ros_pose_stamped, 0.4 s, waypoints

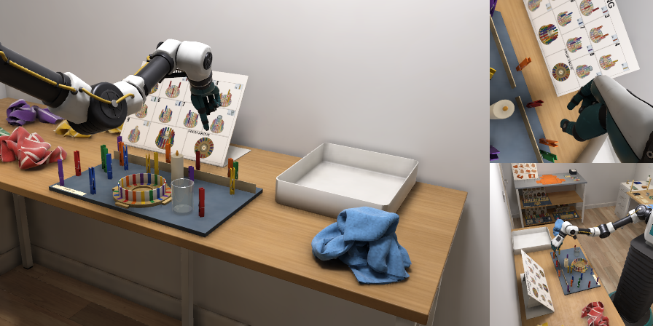R 605 -498 178, 2 -23 -97, 97 25 -3, 9, tips 15 30 124, 15 64 125, 6 43 74, -10 40 67, -21 39 60. Base. Camera -733 -788 586, 93 12 -36, 14 -99 3
pose: {position: {x: 0.6053, y: -0.4984, z: 0.1778}, orientation: {x: 0.608, y: 0.785, z: -0.085, w: 0.081}}
gripper: {position: 0.0091}
thumb: {thumb_x: 0.0153, thumb_y: 0.0296, thumb_z: 0.1244}
index: {index_x: 0.0154, index_y: 0.0640, index_z: 0.1254}
middle: {middle_x: 0.0061, middle_y: 0.0434, middle_z: 0.0742}
ring: {ring_x: -0.0097, ring_y: 0.0401, ring_z: 0.0666}
little: {little_x: -0.0208, little_y: 0.0390, little_z: 0.0598}
base: {forward: 0.0000, left: 0.0000, turn_left: 0.000}

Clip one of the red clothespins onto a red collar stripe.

pose: {position: {x: 0.6198, y: -0.4727, z: 0.1868}, orientation: {x: 0.584, y: 0.801, z: -0.105, w: 0.084}}
gripper: {position: 0.0090}
thumb: {thumb_x: 0.0153, thumb_y: 0.0298, thumb_z: 0.1244}
index: {index_x: 0.0147, index_y: 0.0642, index_z: 0.1255}
middle: {middle_x: 0.0060, middle_y: 0.0434, middle_z: 0.0741}
ring: {ring_x: -0.0098, ring_y: 0.0402, ring_z: 0.0661}
little: {little_x: -0.0205, little_y: 0.0391, little_z: 0.0598}
base: {forward: 0.0001, left: 0.0000, turn_left: 0.000}
